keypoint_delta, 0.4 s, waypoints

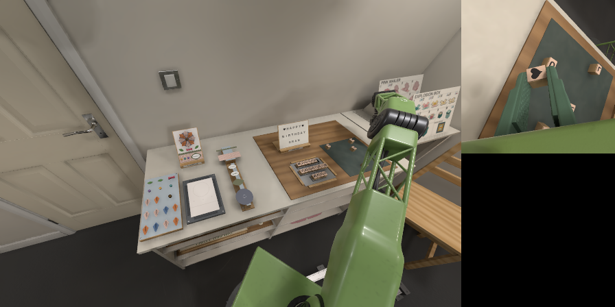R 878 613 682, 0 77 -64, -41 -58 -70, 23. Base. Camera 687, 0 73 69, 100 0 0

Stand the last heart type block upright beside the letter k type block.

R440521540567445461572484499 B500500500
